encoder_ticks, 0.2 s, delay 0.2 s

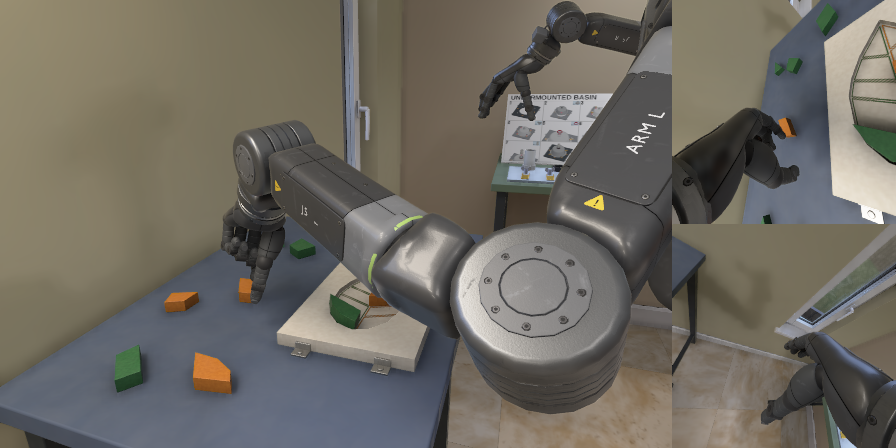R joints 121 110 -109 134 -112 74 -143, 313 -429 1069, 0 0 -100, 98 -17 0, 96, tips 15 -12 123, 21 106 124, 4 106 125, -13 107 122, -28 104 102. L joints 22 49 -19 103 59 -65 -31, 483 306 916, 19 16 -97, -66 75 -1, 30, tips 15 -15 124, 15 -78 125, 6 -44 74, -10 -41 66, -21 -39 60. Torso joints 361. Camera 84 748 1201, 49 -81 -33, -86 -51 -3
3426,3295,805,3576,773,2889,419,96,15,-12,123,21,106,124,4,106,125,-13,107,122,-28,104,102,2294,2601,1831,3220,2717,1307,1698,30,15,-15,124,15,-78,125,6,-44,74,-10,-41,66,-21,-39,60,361

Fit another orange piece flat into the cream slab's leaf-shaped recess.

3426,3295,805,3576,774,2889,418,96,15,-12,123,21,106,124,4,106,125,-13,107,122,-28,104,102,2355,2531,1826,3151,2580,1272,1897,30,15,-15,124,15,-78,125,6,-44,74,-10,-41,65,-21,-39,60,361
